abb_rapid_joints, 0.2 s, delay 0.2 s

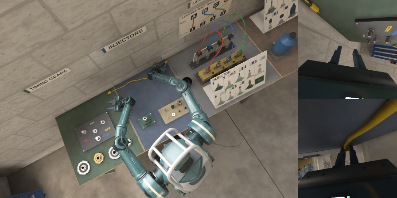R joints 80 29 -111 44 44 -80 -68, 626 -496 15, 14 -84 -52, 99 17 -1, 14. L joints 98 -6 -116 56 53 -89 -70, 663 68 145, 64 58 -50, -67 74 -1, 36. Torso joints 345. Base. Camera 48 0 1535, 29 -11 -95, -72 -68 -14
T_ROB_R: MoveAbsJ [80.3,29.5,-111.5,44.0,44.0,-80.4,-67.9], vmax, fine, tool0;
T_ROB_R: g_MoveTo 13.6;
T_ROB_L: MoveAbsJ [97.8,-6.2,-116.3,55.6,53.5,-88.5,-70.3], vmax, fine, tool0;
T_ROB_L: g_MoveTo 35.6;
Set_torso [345.1];
Set_base [0.0,0.0,0.0];

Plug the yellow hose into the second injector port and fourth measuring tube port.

T_ROB_R: MoveAbsJ [87.1,38.1,-110.9,67.7,43.1,-92.5,-62.5], vmax, fine, tool0;
T_ROB_R: g_MoveTo 0.0;
Set_base [0.0,-0.1,0.0];
